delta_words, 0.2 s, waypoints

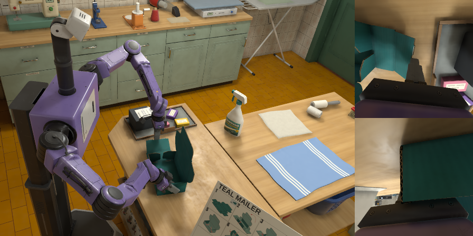R 108 1233 1037, 67 73 16, -26 4 96, 14. L 5 1209 1362, 1 100 -5, -25 5 97, 0. Base. Camera 2111, 6 62 79, 100 -9 0

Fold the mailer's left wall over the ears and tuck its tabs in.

R right 1 down 11 away 2 tipright 1 close 3 L right 10 up 27 near 28 tipaway 4 tipleft 1 B500500500
